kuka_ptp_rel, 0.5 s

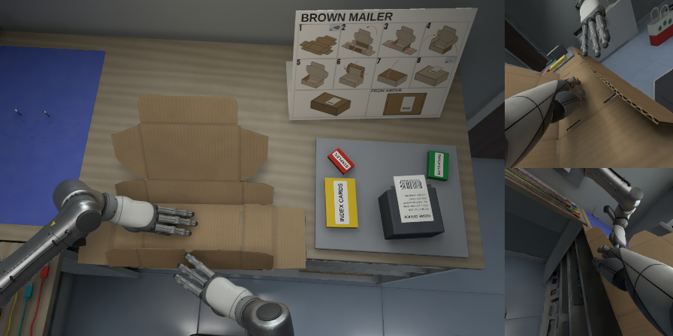R joints 37 48 -93 122 -3 -38 55, 400 -34 873, 7 12 -99, 48 87 13, 38, tips 30 105 101, 29 155 104, 5 163 114, -23 162 98. L joints 28 37 -42 92 80 -63 -57, 560 154 839, 0 -8 -100, 0 100 -8, 39, tips 31 -105 99, 29 -154 105, 4 -167 109, -19 -157 106. Torso joints 872. Base. Camera 378 -117 1882, 33 2 -94, 6 -100 0

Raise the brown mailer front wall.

R: PTP_REL {A1 -18.38, A2 6.23, A3 8.11, A4 -0.49, A5 -19.86, A6 11.49, A7 3.74}
R: GRIP(38.2)
R: SET_middle({middle_x 0.2, middle_y 0.5, middle_z -0.5})
R: SET_ring({ring_x 3.4, ring_y -4.2, ring_z 5.8})
L: PTP_REL {A1 0.13, A2 -0.12, A3 0.01, A4 -0.41, A5 0.17, A6 -0.04, A7 -0.24}
L: GRIP(44.8)
L: SET_thumb({thumb_x -0.3, thumb_y 0.7, thumb_z 1.6})
L: SET_middle({middle_x 0.8, middle_y 1.2, middle_z 0.4})
